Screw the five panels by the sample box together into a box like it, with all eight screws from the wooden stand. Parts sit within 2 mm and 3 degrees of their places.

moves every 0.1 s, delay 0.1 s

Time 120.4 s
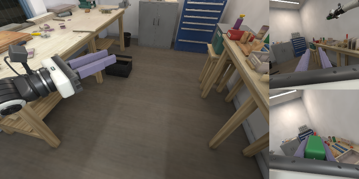C543 R651494409553505584572550451042e572500291 L483550343575500566566500425034e374567254 E500543

R511504494502504506500
R514506493502505507500
R510504495501503505500
hold
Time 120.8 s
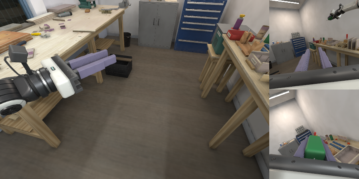C543 R656497407558508581564557448042e572503293 L483550343575500566566500425034e374567254 E500543

R500498498
hold
hold
hold
Re497508504
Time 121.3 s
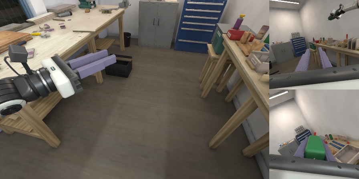C543 R657497406558509581563558448042e572503293 L483550343575500566566500425034e374567255 E500543

R500499499e496513507
Re497514507
R500499500e498513506
R500499500e499514506
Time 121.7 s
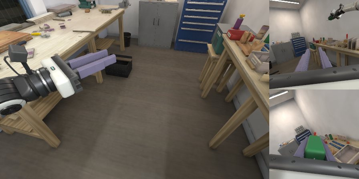C543 R657497406558509581563557448042e571508295 L483550343575500566566500425034e374567255 E500543

Re500515506
Re501515505
Re503515504
Re504515504
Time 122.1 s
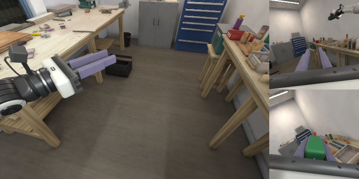C543 R657497406558509581563557448042e571514298 L483550343575500566566500425034e374567254 E500543

Re505515503
Re507515503
Re508515502
Re509513501
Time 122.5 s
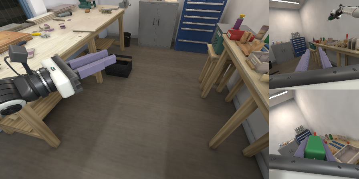C543 R657497406558509581563558448042e573521299 L483550343575500566566500425034e374567255 E500543

R500498499e510513500
Re511512500
Re512512499
R500498500501500500500e512511498
